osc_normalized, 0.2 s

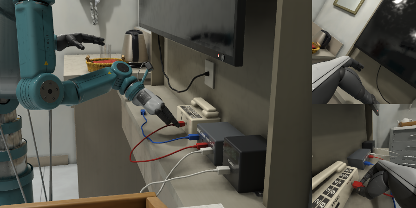R 421 -363 41, 68 -20 -70, -31 -95 -3, 5, tips 15 32 124, 16 59 126, 7 45 63. L 379 137 227, 47 -86 -18, -88 -45 -11, 96, tips 15 12 123, 21 -106 124, 4 -106 125. Base. Camera -257 -1345 405, 51 82 -25, 85 -53 0

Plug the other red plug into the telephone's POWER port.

[0.003, -0.001, -0.001, 0.000, 0.000, 0.000, 1.00, 0.003, 0.029, -0.009, 0.003, -0.018, -0.005, 0.000, 0.000, 0.000, 0.000, 0.000, 0.000, 0.000, 0.000, 0.000, -1.00, 0.000, 0.000, 0.000, 0.000, 0.000, 0.000, 0.000, 0.000, 0.000, 0.000, 0.000, 0.000]
